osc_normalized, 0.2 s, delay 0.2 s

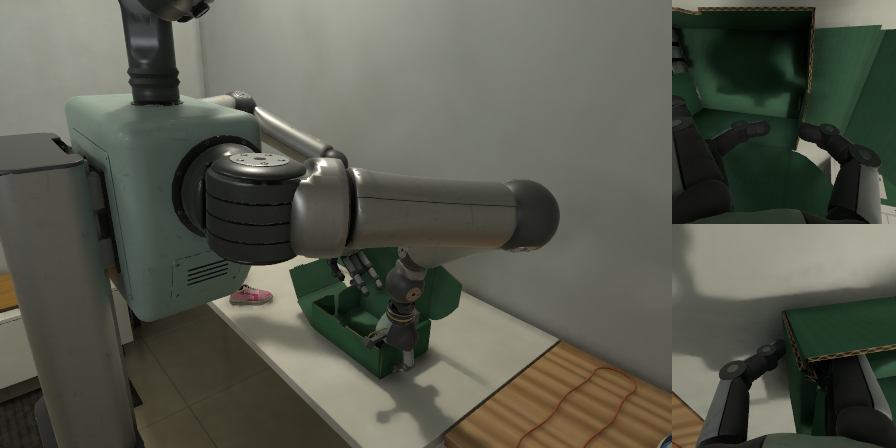R 471 -107 23, 8 12 -99, -1 99 12, 3, tips 0 -5 142, 23 16 145, 0 17 145, -23 17 146. L 528 123 113, 5 -16 -99, 3 99 -16, 29, tips 0 24 129, 23 -103 129, 0 -22 130, -23 -102 129. Base. Camera -161 -653 702, 59 71 -38, 78 -63 2

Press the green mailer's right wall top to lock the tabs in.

[0.000, 0.000, 0.000, 0.000, 0.000, 0.000, 1.00, 0.000, 0.000, 0.000, 0.000, 0.000, 0.000, 0.000, 0.000, 0.000, 0.000, 0.000, 0.000, 0.015, -0.099, 0.072, -0.043, -0.012, -0.083, 0.54, 0.000, 0.000, 0.000, 0.000, 0.000, 0.000, 0.000, 0.000, 0.000, 0.000, 0.000, 0.000, 0.000, 0.000, 0.000]
